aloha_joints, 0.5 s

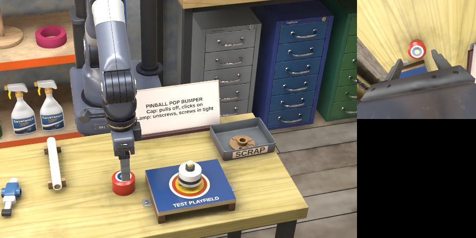R joints 1 31 85 1 64 90, 513 -8 82, 0 1 -100, -100 2 0, 78. Torso joints 416. Camera 1597 -120 1036, -78 18 -60, 21 98 2
[0.023, 0.543, 1.476, 0.011, 1.124, 1.567, 0.71, 0.416]

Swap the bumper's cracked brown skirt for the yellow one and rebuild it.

[0.027, 0.549, 1.492, 0.006, 1.095, 1.581, 0.71, 0.416]
